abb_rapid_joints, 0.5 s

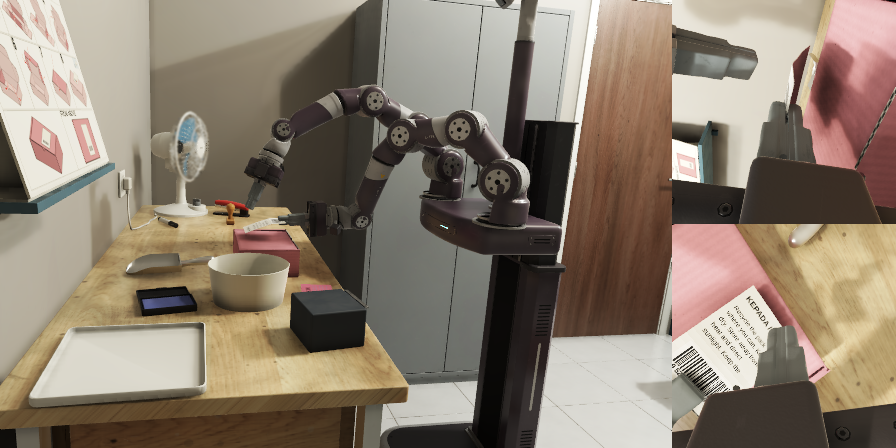R joints -7 46 6 66 14 38 -74, 660 -86 1025, 38 20 -90, 89 -34 30, 0. L joints -44 43 44 71 50 -72 -107, 570 -80 984, 100 5 -6, -6 1 -100, 0. Torso joints 724. Base. Camera 732 1364 1281, -21 -96 -20, -98 20 6
T_ROB_R: MoveAbsJ [-6.6,46.4,6.1,65.9,14.1,38.3,-74.5], vmax, fine, tool0;
T_ROB_R: g_MoveTo 0.0;
T_ROB_L: MoveAbsJ [-44.3,43.0,44.2,71.1,50.3,-72.2,-107.1], vmax, fine, tool0;
T_ROB_L: g_MoveTo 0.3;
Set_torso [724.5];
Set_base [0.0,0.0,0.0];

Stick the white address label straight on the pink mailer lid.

T_ROB_R: MoveAbsJ [-6.5,46.8,5.9,65.4,14.1,38.6,-74.4], vmax, fine, tool0;
T_ROB_R: g_MoveTo 0.3;
T_ROB_L: MoveAbsJ [-43.8,43.2,44.1,70.9,49.8,-72.0,-107.0], vmax, fine, tool0;
T_ROB_L: g_MoveTo 0.0;
Set_base [0.1,0.0,0.0];
